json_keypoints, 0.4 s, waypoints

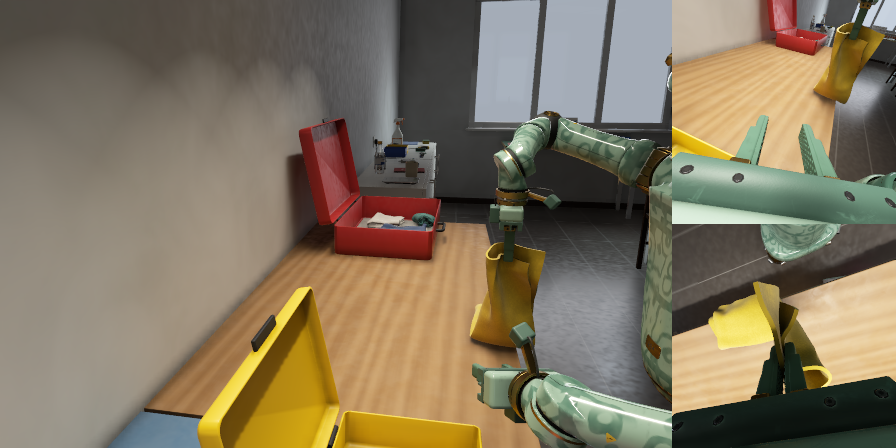R 388 -210 240, -2 -2 -100, 14 99 -2, 5. L 464 184 170, 28 -92 -29, -96 -27 -9, 39. Base. Camera 588 976 621, 16 -95 -26, -99 -16 -1
{"right": {"points": [390.1, -207.1, 360.2, 386.7, -221.9, 240.5, 390.0, -197.4, 240.0]}, "left": {"points": [430.7, 293.5, 204.3, 436.0, 175.8, 167.2, 492.4, 191.4, 172.3]}, "base": [0.0, 0.0, 0.000]}

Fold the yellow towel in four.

{"right": {"points": [395.0, -201.8, 359.3, 392.1, -216.4, 239.6, 395.5, -193.9, 239.0]}, "left": {"points": [434.9, 295.1, 215.3, 428.6, 182.0, 165.9, 485.6, 188.4, 178.9]}, "base": [0.1, 0.1, 0.000]}
